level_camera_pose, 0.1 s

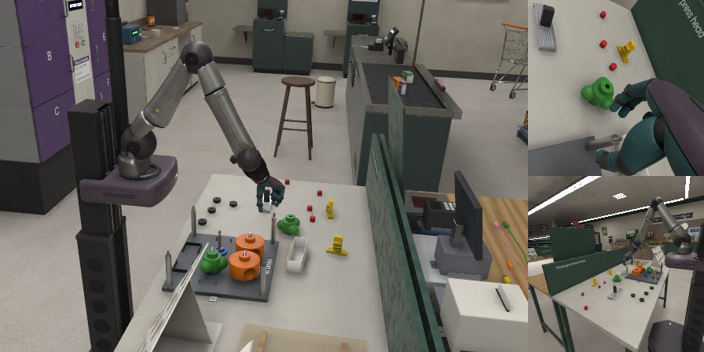R 43 804 1564, -1 100 -1, 71 1 70, 54, tips 15 12 125, 24 81 125, 6 81 126, -10 41 66, -22 40 59. Base. Camera 964, 1 40 91, 100 -4 0
R511701641499600499571501570054t500500500i500500500m500500500r500500500l500500500 B500500500

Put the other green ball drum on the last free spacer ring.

R522703654500600500583500556054l500500499
